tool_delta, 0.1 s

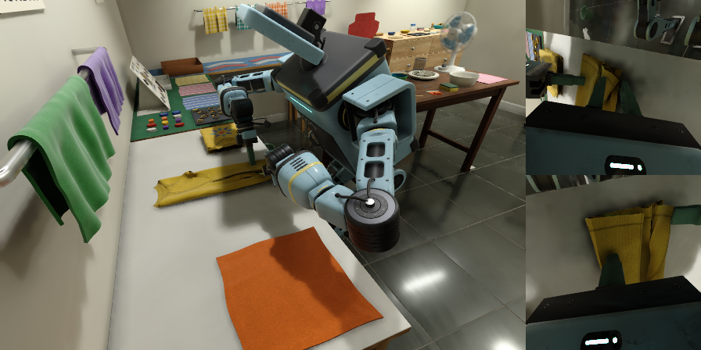R -69 549 897, 14 91 -40, 30 -43 -85, 0. L 10 537 792, -9 70 71, 24 71 -66, 26. Base. Camera 1349, -3 56 83, 100 5 0

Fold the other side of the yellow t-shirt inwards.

R500500501 L499495506499501501500 B500500500
